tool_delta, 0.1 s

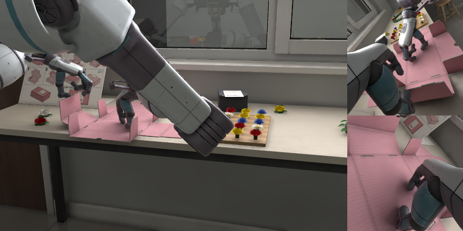R -187 447 1419, -1 100 -1, -40 0 92, 26, tips 24 26 133, 25 90 135, 9 54 93. L -383 348 1491, 15 99 0, -99 15 2, 25, tips 24 -27 133, 25 -90 135, 8 -54 93. Base. Camera 1199, 0 28 96, 100 2 0

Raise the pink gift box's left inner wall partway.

R501499511503500500505t500500500i498510505m501500500 L500481492501498490499t501499500i500500500m501500500 B500500500
